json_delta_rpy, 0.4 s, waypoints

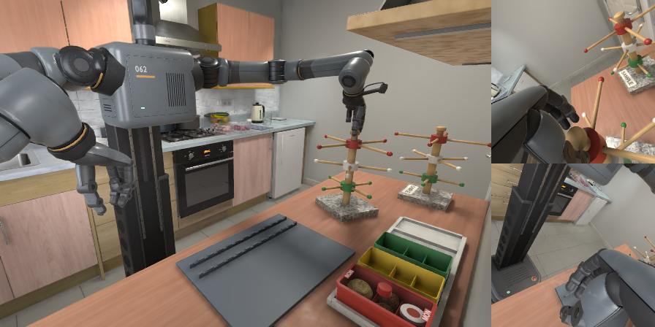R 387 -299 258, 0 0 -100, -40 91 0, 22, tips 17 28 123, 25 67 125, 6 66 125, -13 40 66. L 587 493 321, -1 4 -100, 19 -98 -4, 43, tips 16 -17 124, 26 -76 125, 6 -76 125, -13 -40 66. Base. Camera 873 -457 474, -62 72 -30, 76 65 0

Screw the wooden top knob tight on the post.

{"right": {"position": {"x": 0.1, "y": -0.2, "z": -0.1}, "thumb": {"thumb_x": -0.2, "thumb_y": -1.0, "thumb_z": 0.7}, "index": {"index_x": -0.1, "index_y": 0.7, "index_z": 0.6}, "middle": {"middle_x": 0.0, "middle_y": -0.5, "middle_z": 0.1}, "ring": {"ring_x": -0.1, "ring_y": 0.0, "ring_z": -0.7}}, "left": {"position": {"x": 0.0, "y": -1.7, "z": 0.6}, "rotation": {"roll": 0.0, "pitch": 0.0, "yaw": -0.5}, "grip": 0.29, "thumb": {"thumb_x": 0.0, "thumb_y": -7.5, "thumb_z": 0.0}, "index": {"index_x": -1.3, "index_y": 9.4, "index_z": 0.0}, "middle": {"middle_x": 0.0, "middle_y": 8.9, "middle_z": 0.0}, "ring": {"ring_x": -0.1, "ring_y": 0.0, "ring_z": 0.1}}}
